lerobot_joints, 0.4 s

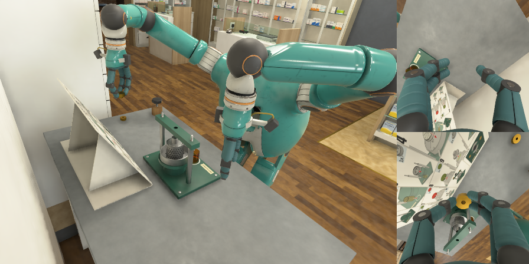R joints 146 78 -101 92 -64 94 16, 525 -268 255, 1 -1 -100, -90 -44 -1, 19, tips 0 -20 145, 12 16 146, -12 17 146. L joints 147 68 -105 85 -60 90 70, 551 219 250, 0 -1 -100, 88 47 -1, 49, tips 0 34 146, 12 -32 147, -12 -33 147. Torso joints 375. Base. Camera 931 445 590, -65 -55 -52, -68 73 8
{"right_j1.pos": 145.9, "right_j2.pos": 77.7, "right_j3.pos": -101.2, "right_j4.pos": 92.1, "right_j5.pos": -63.9, "right_j6.pos": 94.0, "right_j7.pos": 15.7, "right_grip.pos": 15, "right_thumb_x.pos": 0.0, "right_thumb_y.pos": -19.8, "right_thumb_z.pos": 144.9, "right_index_x.pos": 11.5, "right_index_y.pos": 15.9, "right_index_z.pos": 146.2, "right_middle_x.pos": -11.5, "right_middle_y.pos": 17.5, "right_middle_z.pos": 146.2, "left_j1.pos": 147.1, "left_j2.pos": 68.3, "left_j3.pos": -105.4, "left_j4.pos": 84.7, "left_j5.pos": -59.7, "left_j6.pos": 90.3, "left_j7.pos": 69.6, "left_grip.pos": 39, "left_thumb_x.pos": 0.0, "left_thumb_y.pos": 34.0, "left_thumb_z.pos": 145.6, "left_index_x.pos": 11.5, "left_index_y.pos": -32.4, "left_index_z.pos": 146.7, "left_middle_x.pos": -11.5, "left_middle_y.pos": -32.7, "left_middle_z.pos": 146.7, "t1.pos": 375.5, "forward.pos": 0.0, "left.pos": 0.0, "turn_left.pos": 0.0}

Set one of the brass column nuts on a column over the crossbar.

{"right_j1.pos": 148.3, "right_j2.pos": 65.6, "right_j3.pos": -99.6, "right_j4.pos": 95.4, "right_j5.pos": -59.0, "right_j6.pos": 89.5, "right_j7.pos": 29.8, "right_grip.pos": 4, "right_thumb_x.pos": 0.0, "right_thumb_y.pos": 3.0, "right_thumb_z.pos": 135.0, "right_index_x.pos": 11.5, "right_index_y.pos": -2.9, "right_index_z.pos": 138.3, "right_middle_x.pos": -11.5, "right_middle_y.pos": -0.5, "right_middle_z.pos": 139.2, "left_j1.pos": 147.3, "left_j2.pos": 68.1, "left_j3.pos": -105.4, "left_j4.pos": 84.8, "left_j5.pos": -59.8, "left_j6.pos": 90.4, "left_j7.pos": 69.7, "left_grip.pos": 39, "left_thumb_x.pos": 0.0, "left_thumb_y.pos": 33.7, "left_thumb_z.pos": 145.6, "left_index_x.pos": 11.5, "left_index_y.pos": -32.6, "left_index_z.pos": 146.7, "left_middle_x.pos": -11.5, "left_middle_y.pos": -32.3, "left_middle_z.pos": 146.7, "t1.pos": 375.0, "forward.pos": 0.0, "left.pos": 0.0, "turn_left.pos": 0.0}
